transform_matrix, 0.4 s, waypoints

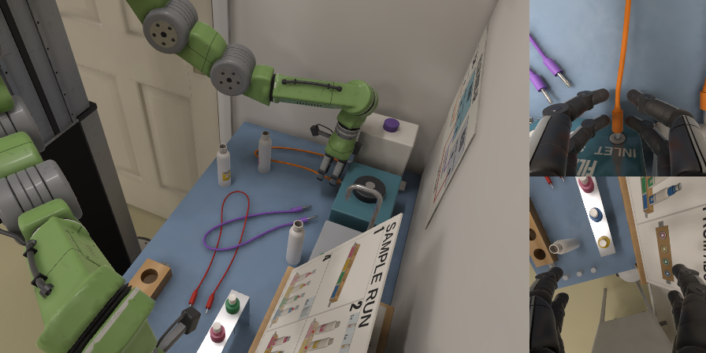R 540 -416 276, 5 3 -100, 97 -22 4, 126, tips 18 -74 147, 18 74 147, -18 74 147, -18 -74 147. L 566 305 59, -10 -11 -99, 2 99 -11, 20, tips 19 18 146, 18 -18 146, -18 -18 146, -18 18 146. Base. Camera 710 -512 867, -27 65 -71, 91 42 3
right matrix: 0.217 0.975 0.050 0.540 0.975 -0.219 0.032 -0.416 0.042 0.041 -0.998 0.276; gripper: 0.126; thumb: 0.018 -0.074 0.147; index: 0.018 0.074 0.147; middle: -0.018 0.074 0.147; ring: -0.018 -0.074 0.147
left matrix: -0.995 0.024 -0.102 0.566 0.035 0.994 -0.108 0.305 0.098 -0.111 -0.989 0.059; gripper: 0.020; thumb: 0.019 0.018 0.146; index: 0.018 -0.018 0.146; middle: -0.018 -0.018 0.146; ring: -0.018 0.018 0.146
base: 0.000 0.000 0.000

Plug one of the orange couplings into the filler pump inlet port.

right matrix: 0.217 0.975 0.051 0.539 0.975 -0.219 0.032 -0.417 0.043 0.043 -0.998 0.276
left matrix: -0.995 0.024 -0.101 0.558 0.035 0.994 -0.108 0.305 0.098 -0.111 -0.989 0.059; gripper: 0.019; thumb: 0.019 0.017 0.146; index: 0.018 -0.017 0.146; middle: -0.018 -0.017 0.146; ring: -0.018 0.017 0.146
base: 0.000 0.000 0.001
